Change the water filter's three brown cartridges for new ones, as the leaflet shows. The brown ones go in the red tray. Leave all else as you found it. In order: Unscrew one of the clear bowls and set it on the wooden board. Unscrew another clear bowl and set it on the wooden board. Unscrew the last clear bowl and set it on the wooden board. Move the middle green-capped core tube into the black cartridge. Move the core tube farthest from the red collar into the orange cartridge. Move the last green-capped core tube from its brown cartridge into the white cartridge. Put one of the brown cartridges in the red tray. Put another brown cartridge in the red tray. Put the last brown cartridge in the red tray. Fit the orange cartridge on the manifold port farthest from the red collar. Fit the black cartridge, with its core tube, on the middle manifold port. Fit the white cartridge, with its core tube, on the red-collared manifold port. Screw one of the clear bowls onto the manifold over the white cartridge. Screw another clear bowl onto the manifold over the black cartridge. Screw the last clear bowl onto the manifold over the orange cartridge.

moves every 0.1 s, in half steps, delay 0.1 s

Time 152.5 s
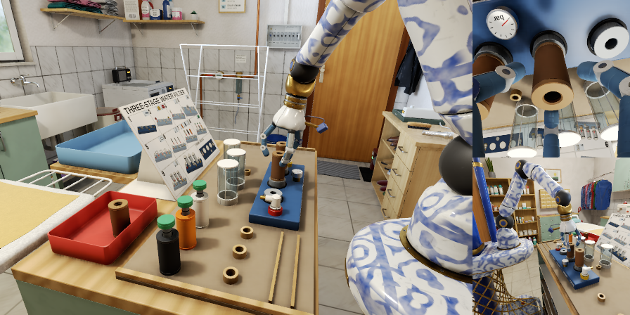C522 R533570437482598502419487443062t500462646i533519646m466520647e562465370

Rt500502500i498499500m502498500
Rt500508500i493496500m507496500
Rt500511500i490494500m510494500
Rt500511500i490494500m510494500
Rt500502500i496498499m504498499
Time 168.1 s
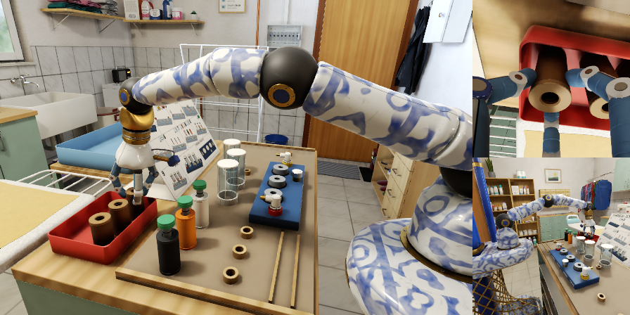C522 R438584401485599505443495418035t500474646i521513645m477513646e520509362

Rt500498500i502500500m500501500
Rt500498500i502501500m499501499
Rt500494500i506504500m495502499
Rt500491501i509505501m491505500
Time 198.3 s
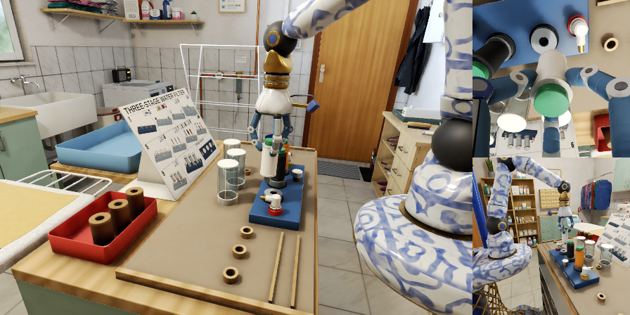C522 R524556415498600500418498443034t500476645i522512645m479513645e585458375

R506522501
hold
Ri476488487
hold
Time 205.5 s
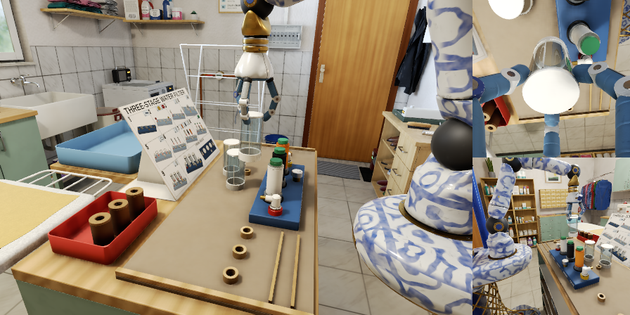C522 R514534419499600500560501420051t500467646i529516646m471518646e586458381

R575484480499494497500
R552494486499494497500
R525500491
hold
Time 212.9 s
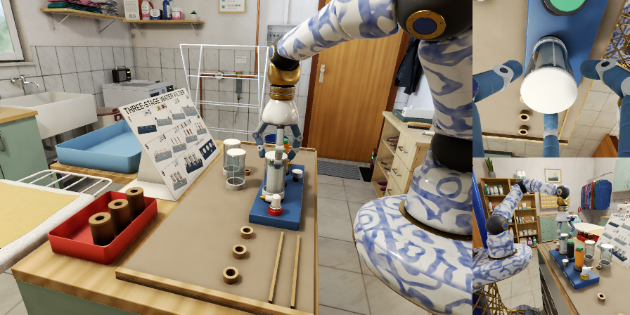C522 R527562416500600500591500459068t500459647i536521647m463521647e562479345

R500498500500392500500
R500498500500392500500e534462533
R500498500500394500500
R500498500500394500500
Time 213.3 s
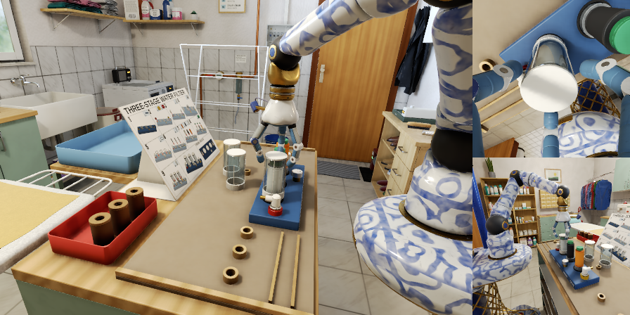C522 R527562416500600500593500538068t500459647i536521647m463521647e570470353

R502498501500394500500
R502500501500394500500
R500500500500394500500
R500498500500394500500
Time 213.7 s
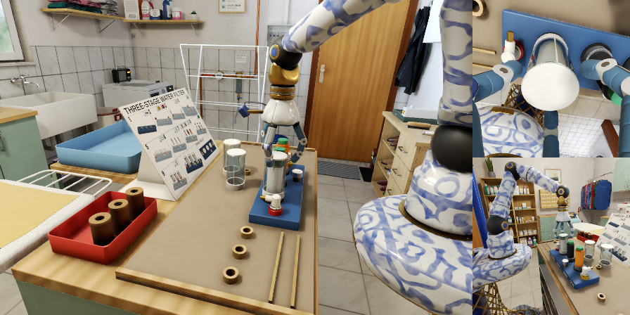C522 R527562416500600500537500593068t500459647i536521647m463521647e577463363

R500498500500394500500e521484532
R500498500498394499500
R500500500498394499500
R499500502500394500500
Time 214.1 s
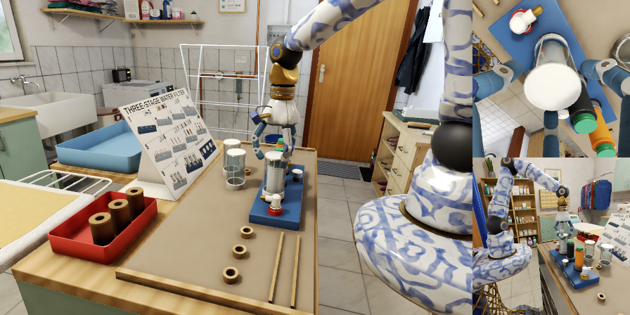C522 R527562416500600500459500591068t500459647i536521647m463521647e581460370

R500498500500394500500
R500498500500394500500
R500500500498392499500e507498513
R500500500498392499500
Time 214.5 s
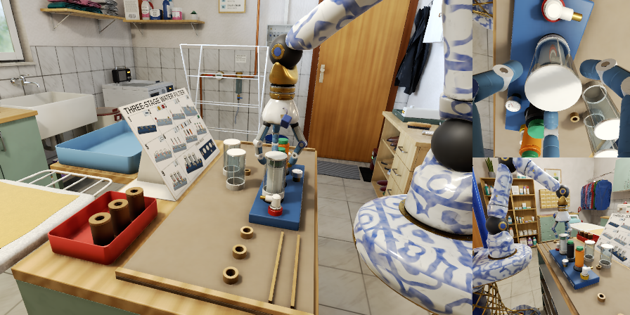C522 R527562416500600500406500534068t500459647i536521647m463521647e584459374

R500500500500394500500
R502498501500394500500
R500498500498394499500
R500500500498394499500
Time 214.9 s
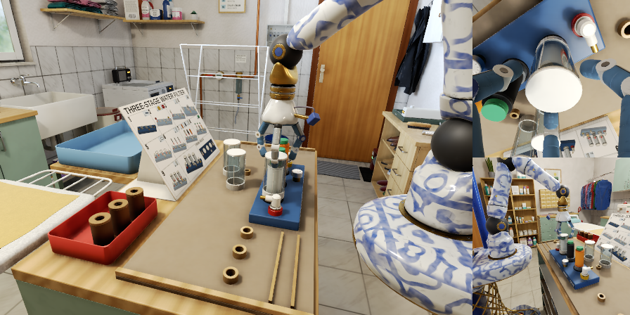C522 R527562416500600500406500465068t500459647i536521647m463521647e585458377

R500500500500394500500
R500498500500392500500
R500500500500392500500e503500504
R500500500500394500500
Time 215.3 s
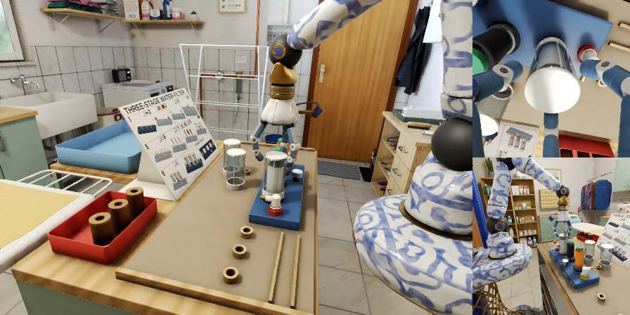C522 R527562416500600500470500405068t500459647i536521647m463521647e586458379

R501500498500394500500
R502498501500394500500
R500500500500400500500
R500500500500436500500
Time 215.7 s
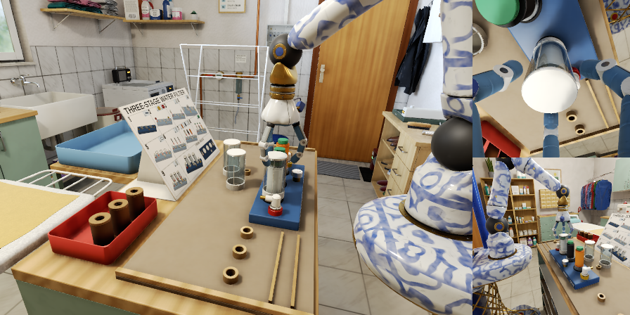C522 R527562416500600500547500412068t500459647i536521647m463521647e588458381

hold
hold
hold
Rt500506500i495497500m506497500
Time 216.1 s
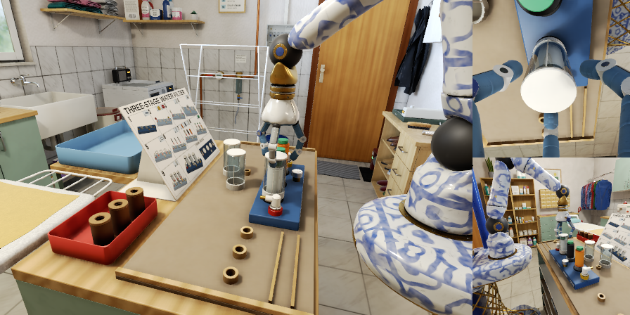C522 R527562416500600500563500422068t500459647i536521647m463521647e588458381

Rt500511500i490495500m510494500
Rt500504499i495497499m505497499
Rt500509497i487493496m513493496
Rt500517494i480489491m523487490
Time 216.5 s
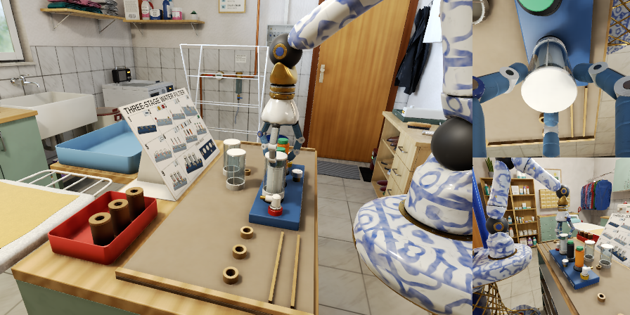C522 R527562416500600500563500422053t500465646i528516646m469518647e588458381

Rt500522492i476486488m528484487
R500498500500524500500i477487489
R500498500500566500500
R502498501500596500500t500520493m526484488
R502498501500606500500e493500487
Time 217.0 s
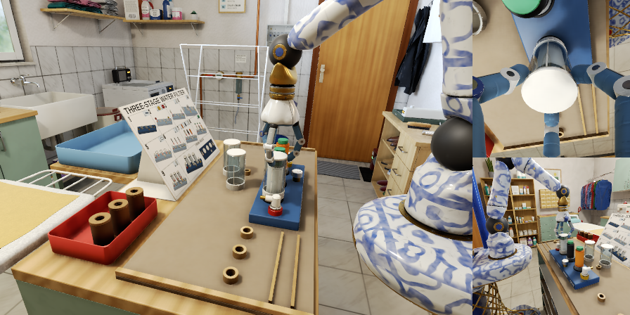C522 R527562416500600500535500406051t500466646i528515645m470518646e587458381

R502498501500608500500m526483488
R500498500500608500500
R501498503500608500500
R501498503500606500500
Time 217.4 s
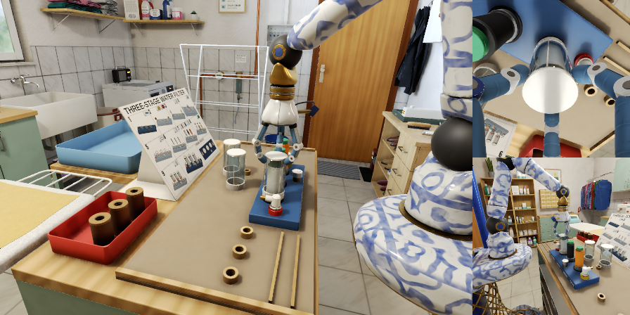C522 R527562415500600500456500410051t500467646i528516645m470519646e586458378

R501498503500606500500
R501498503501608498500
R501498503501608498500
R503498504502608501500t500518493i475488489m525481488e494504483
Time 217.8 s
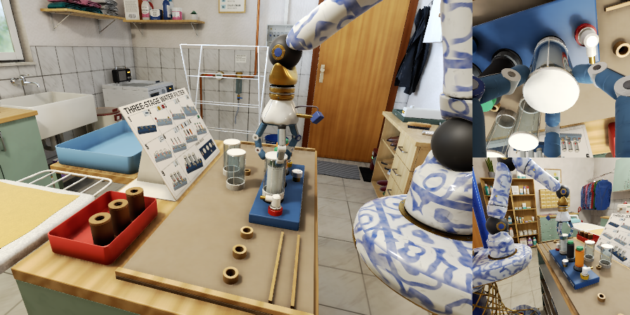C522 R527562415500600500405500469051t500467646i528516645m470519646e585459377

R503498504502608501500
R503498504500608500500
R503498504500606500500
R504498505501606498500
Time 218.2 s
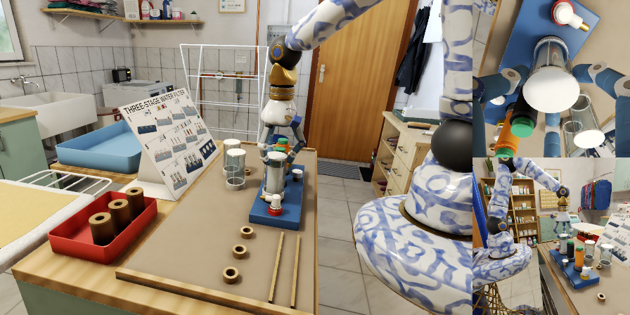C522 R526562415500600499408500538051t500467646i529516645m471519646e583459374

R505498503501608498500e485506473
R505498503501608498500i473489489m523481488
R505496503500608500500
R505496503500608500500
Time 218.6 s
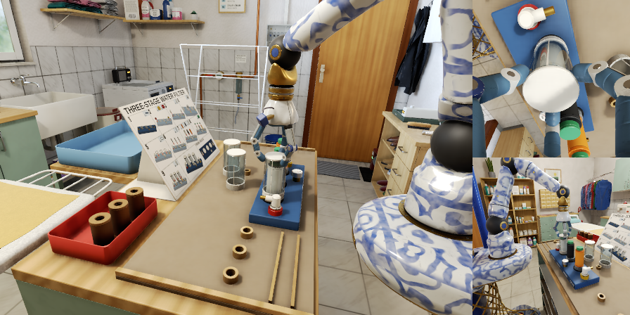C522 R526562416500600499473500596051t500466646i529515645m471518646e579461367

R506498501501606498500e477516459
R506498501501606498500
R505496498501608498500
R505496498500608500500
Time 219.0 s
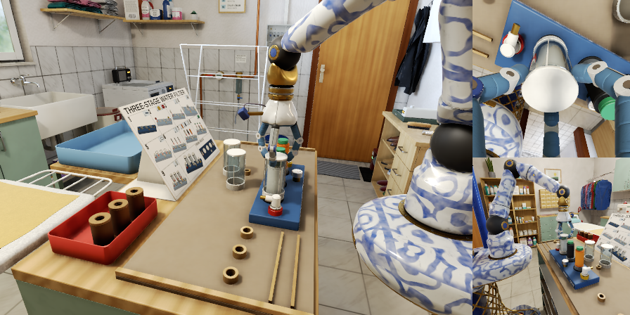C522 R526563416500600500551501586051t500466646i528515645m470517646e574465359

R505498498500606500500t500520493i474491489
R505498498501606498500e462538453
R504496497501608498500
R504496497500608500500
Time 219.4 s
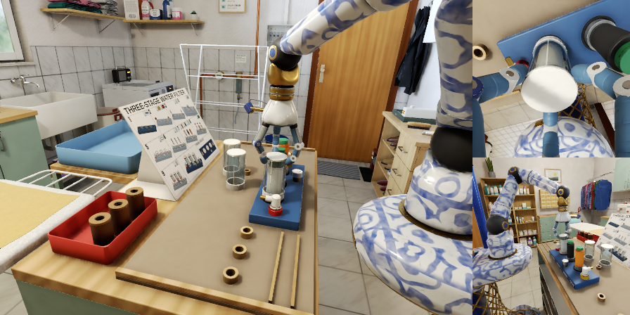C522 R526563416500600500597500523051t500466646i528515645m469516646e567473350

R503498499500606500500
R501498498500606500500
R501498498500608500500i476490490m526485488
R501498498500608500500
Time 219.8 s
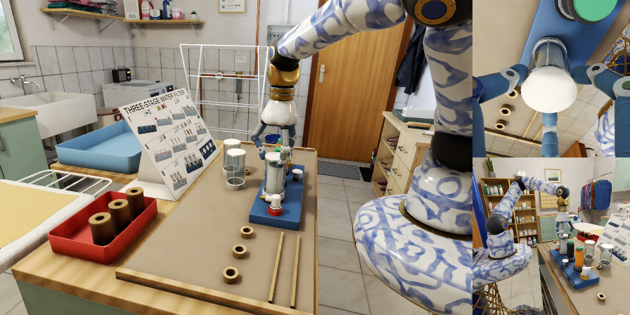C522 R527563416500600500589500455051t500466646i527516645m469516646e561480344

R500498500500582500500e471542482
R500496500500540500500
hold
hold
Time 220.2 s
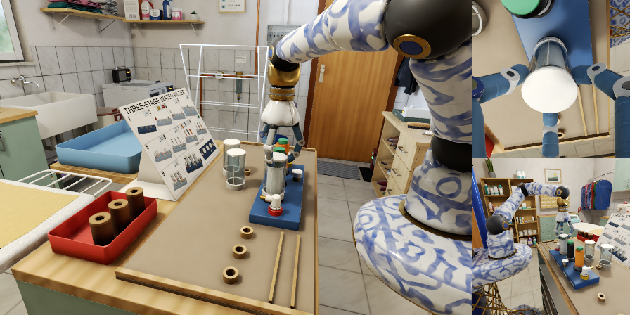C522 R527563416500600500549500413051t500466646i527516646m469517646e556488340

Ri476488489
hold
hold
R500494500
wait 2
Rt500510497i488494495m514492495
Rt500499500i499500500m501500500
Ri501500500m499500500
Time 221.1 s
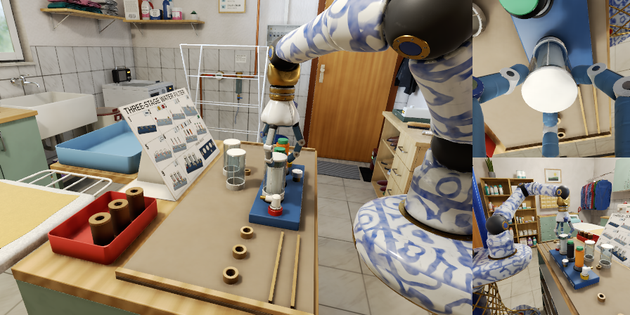C522 R527563416500600500550500413053t500465646i528516646m468517646e556488340

Rt500499500i501501500m499500500
Rt500498500i501501500m499500500
Rt500498500i502501500m498501500
Rt500494500i506503500m496503500
R500500500t500496500m497503500
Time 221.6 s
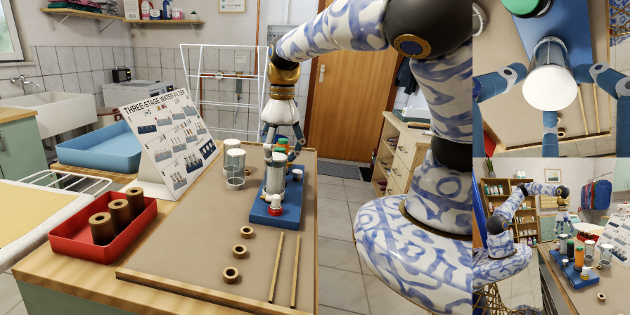C522 R527562416500600500550500413058t500463646i530518646m466518647e556488340

Rt500497500
Rm500501500
R500500500500476500500
R500500500500434500500i501501501
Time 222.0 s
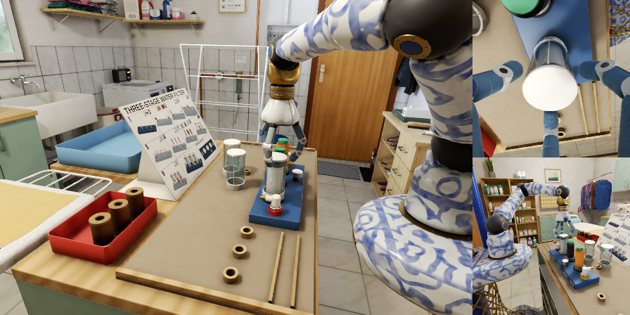C522 R527562416500600500552500414067t500459646i535520646m464521647e556487340

R500500500498404499500
R502498501498394499500
R500498500500394500500
R500498500500394500500
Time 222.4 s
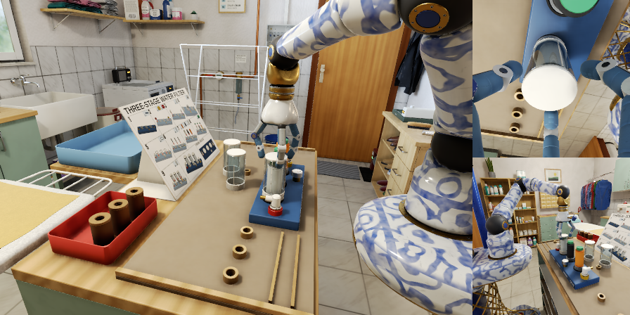C522 R527562416500600499595499468068t500459646i536521647m464521647e563477346

R500498500500394500500
R500500500499394502500e535462536
R500500500499392502500
R502498501500392500500
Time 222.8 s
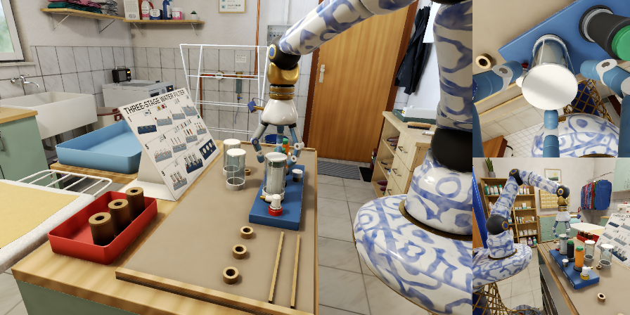C522 R527562416500600500589500546068t500459646i536521647m464521647e571468355

R502498501500394500500
R500500500500394500500
R500500500500394500500
R500498500500394500500
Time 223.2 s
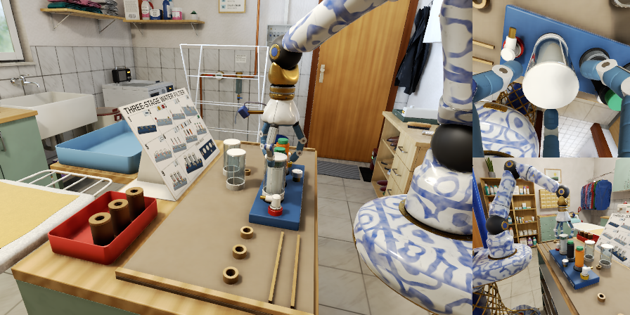C522 R527562416500600500528500596068t500459646i536521647m464521647e578462364

R500498500498394499500e518488529
R500500500498394499500
R498500499500394500500
R500500500500394500500
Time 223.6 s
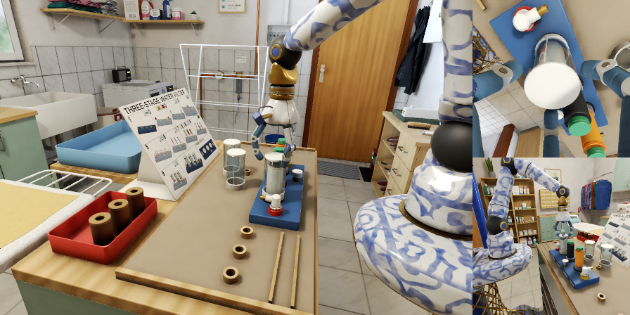C522 R527562416500600500450500587068t500459646i536521647m464521647e582460371

R500500500498394499500
R499500502498394499500
R500498500500394500500e507496513
R502498501499394502500
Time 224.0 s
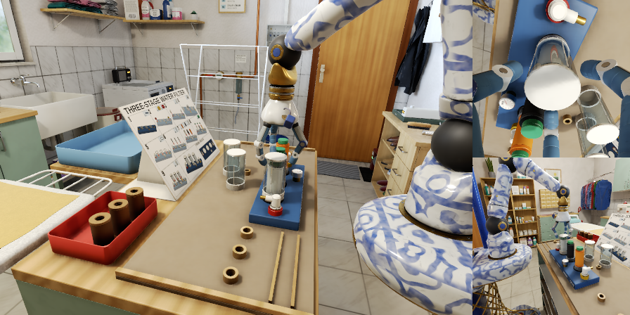C522 R526562416500600500406500534068t500459646i536521647m464521647e583459374

R500500500498392499500
R500500500498392499500
R500500500500394500500
R502500501500394500500
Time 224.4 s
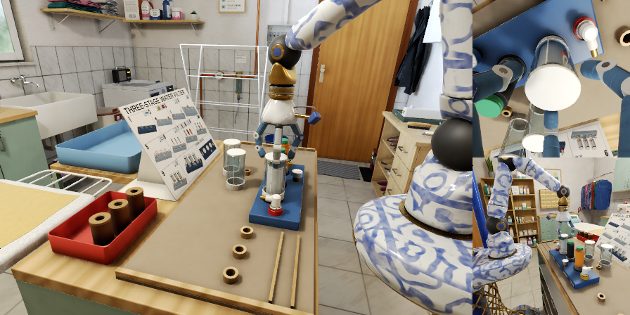C522 R527562416500600500411500455068t500459646i536521647m464521647e585458377

R500500500500394500500
R500500500499394502500
R500500500499392502500e503500504
R500500500500392500500
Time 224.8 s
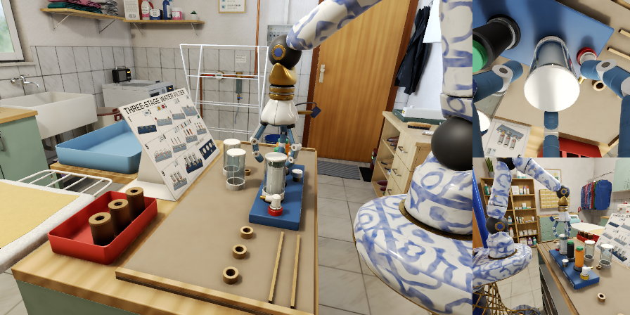C522 R527562416500600500479500402068t500459646i536521647m464521647e586458380

R500500500500394500500
R501498503500394500500
R500498500500418500500
R498500499500460500500
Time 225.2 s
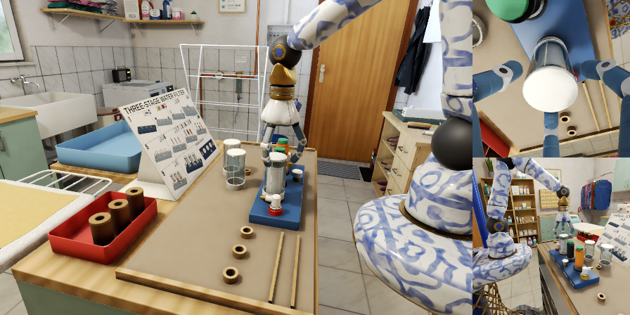C522 R527562416500600500555500416068t500459646i536521647m464521647e587458381

hold
hold
hold
hold
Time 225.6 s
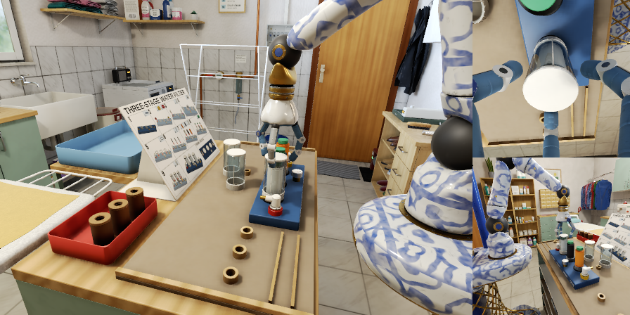C522 R526562416500600500562500422068t500459646i536521647m464521647e587458381

hold
R501502498
hold
R500502500
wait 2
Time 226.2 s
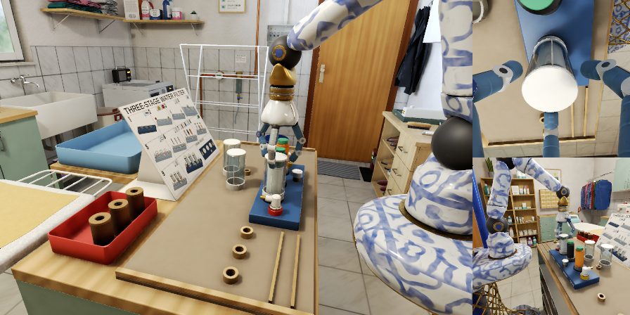C522 R527563416500600500562500422068t500459646i536521647m464521647e587458381

Rt500502501i497498500m503499500
Rt500508501i492495500m507496500
Rt500505501i496497500m504498500
Rt500507499i491495498m509495498
Rt500514495i482489493m519489493
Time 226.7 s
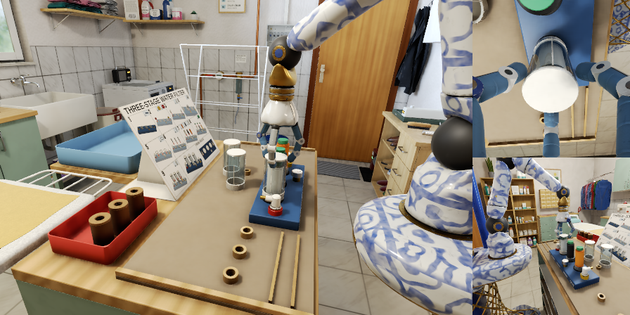C522 R527563416500600500562500422057t500464647i531518647m468519647e587458381

Rt500522492i473484488m528484488
R502498501500506500500t500522491i474485487m528484487
R502498501500544500500t500521492i475485488
R500498500500584500500i475486488m527483487
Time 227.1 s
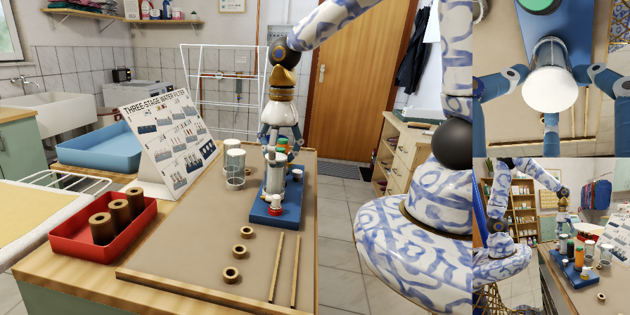C522 R527563416500600500558500418051t500466646i528516646m471518646e587458381

R502498501500604500500
R500498500500608500500
R502498501501608498500e494502485
R502498501501606498500
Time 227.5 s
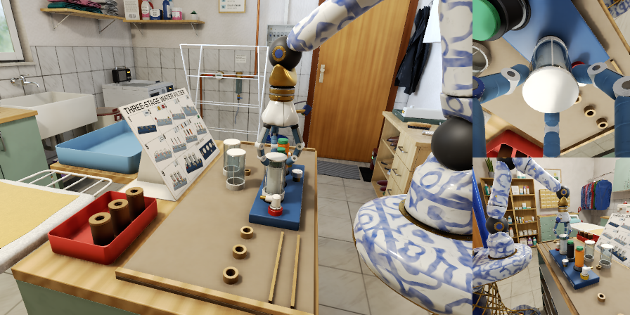C522 R527563416500600499485499401051t500467646i528516646m471518646e586458379

R501498503500606500500
R501498503502608501500
R501498503503608499500
R501498503501606498500i474486488m526481488
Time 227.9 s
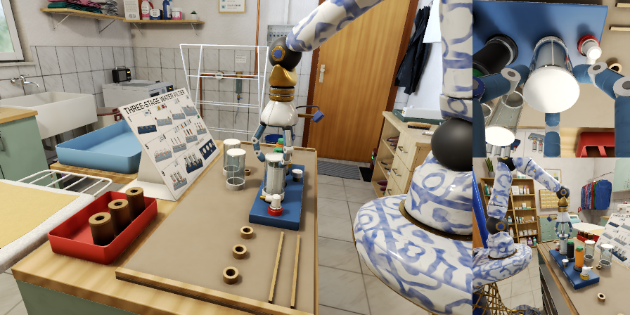C522 R526563415500600500418500442051t500467646i528516646m471519646e585459377

R501498503500606500500e491504483
R503498502500608500500
R503498502500608500500
R503498504501608498500
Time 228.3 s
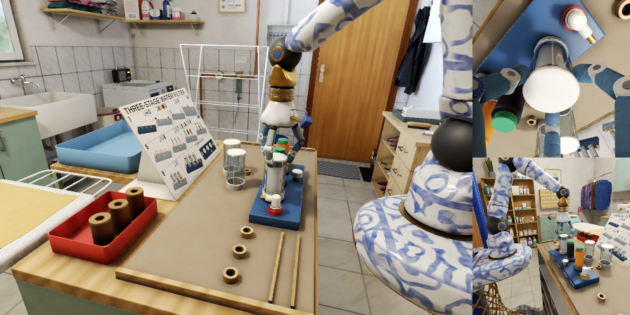C522 R526563415499600499402500519051t500467646i529516646m471519646e583459374

R503498502501608498500i473486487m525480487
R503498502501606498500e485506473
R503498502500606500500
R503498502500608500500
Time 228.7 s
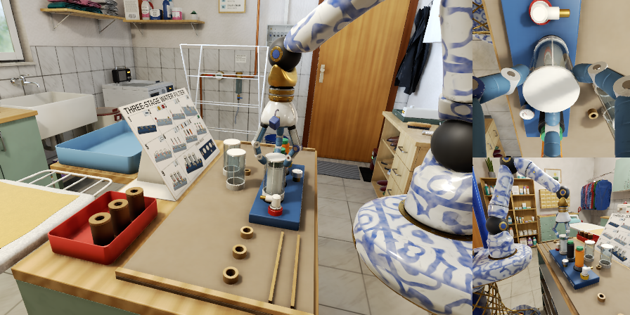C522 R526563415500600500445500584051t500467646i529516646m471518646e580461369

R503498502500608500500
R504498500501608498500e478516462
R504498500501606498500
R504498500500606500500
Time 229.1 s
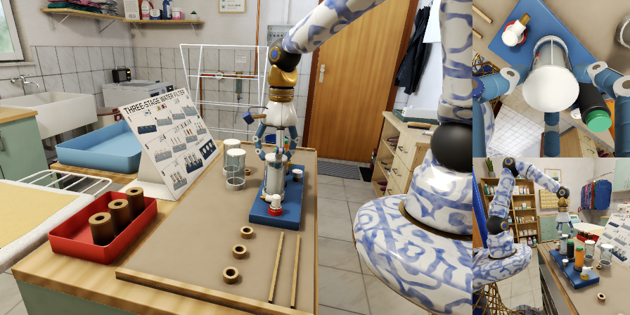C522 R526563416500600500523500597051t500466646i529515646m471517646e576464362

R504498500500608500500i473488488m524481488e470526456
R503498499500608500500
R503498499500606500500
R503498499500606500500
